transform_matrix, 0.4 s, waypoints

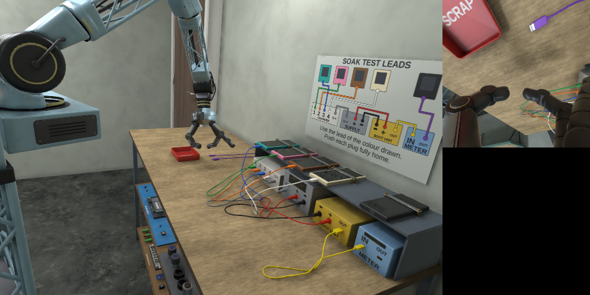R 678 1 93, -19 -27 -94, 64 -77 9, 23, tips 0 -24 158, 30 125 157, 0 22 160, -30 124 157. Base. Camera -140 -821 489, 71 63 -32, 68 -73 7
matrix: 0.747 0.637 -0.191 0.678 0.582 -0.765 -0.275 0.001 -0.321 0.094 -0.942 0.093; gripper: 0.023; thumb: 0.000 -0.024 0.158; index: 0.030 0.125 0.157; middle: 0.000 0.022 0.160; ring: -0.030 0.124 0.157
base: 0.000 0.000 0.000

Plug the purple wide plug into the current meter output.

matrix: 0.926 0.232 -0.297 0.717 0.195 -0.970 -0.146 0.027 -0.322 0.078 -0.943 0.075; thumb: 0.000 -0.025 0.157; ring: -0.030 0.125 0.157
